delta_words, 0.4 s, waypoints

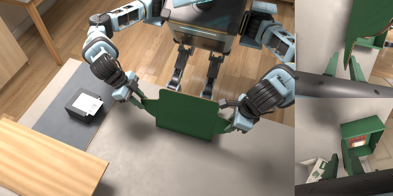R -53 766 503, 58 79 -20, 34 -2 94, 28. L 250 747 387, -20 98 9, 34 -2 94, 26. Base. Camera 941, -4 83 56, 100 5 0

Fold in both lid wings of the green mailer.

R right 0 tipaway 0 close 11 L right 0 close 11 B500500500
